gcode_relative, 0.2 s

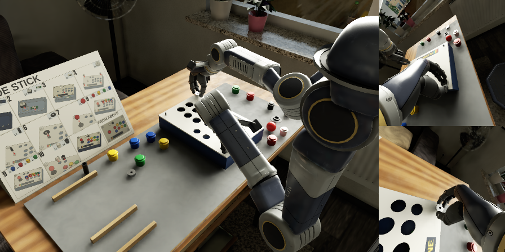R 620 -132 82, 0 0 -100, 96 -29 0, 15, tips 13 31 123, 24 62 125, 6 61 124, -10 40 58, -21 40 53. L 358 34 83, 0 0 -100, -32 95 0, 16, tips 15 -31 124, 24 -62 125, 6 -62 124, -10 -40 59, -22 -40 53. Base. Camera -35 630 715, 53 -58 -62, -73 -68 2

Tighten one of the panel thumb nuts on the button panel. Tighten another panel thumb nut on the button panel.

T1 G91 G1 X0.5 Y-0.1 Z-1.3 A0.1 B0.2 C-17.6 S0.7
T1 M100 (thumb) 0.3 -3.6 1.6
T1 M100 (index) 0.1 0.9 0.5
T1 M100 (middle) 0.4 1.3 0.5
T1 M100 (ring) 0.1 0.8 -1.0
T1 M100 (little) -0.2 0.6 -0.9
T2 G91 G1 X-0.2 Y0.1 Z-0.4 A0.2 B0.1 C-17.8 S0.9
T2 M100 (thumb) -0.1 1.5 0.9
T2 M100 (ring) 0.1 -0.5 -1.0
T2 M100 (little) -0.3 -0.6 -1.4
